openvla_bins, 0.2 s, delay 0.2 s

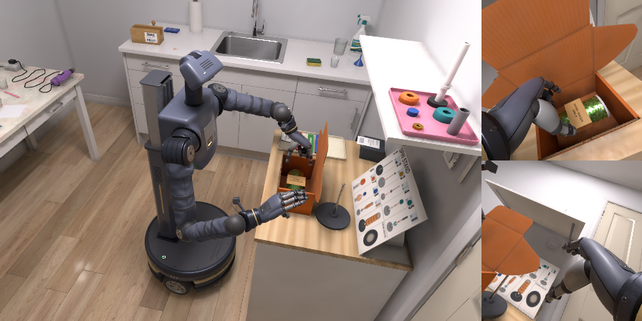R 188 155 1153, 88 14 45, 38 -76 -52, 96, tips 15 -12 123, 21 106 124, 4 106 125, -13 107 122, -28 104 102. L 252 5 1425, -11 91 40, -98 -16 10, 57, tips 16 1 125, 15 -98 126, 6 -43 74, -10 -40 66, -21 -39 61. Base. Camera 1079, 6 -77 -64

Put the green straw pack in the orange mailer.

128 128 128 128 128 128 255 128 128 128 128 128 128 128 128 128 128 128 128 128 128 128 137 110 161 128 128 128 86 128 122 128 128 133 128 128 128 128 128 128 128 128 128 128 128 128 128
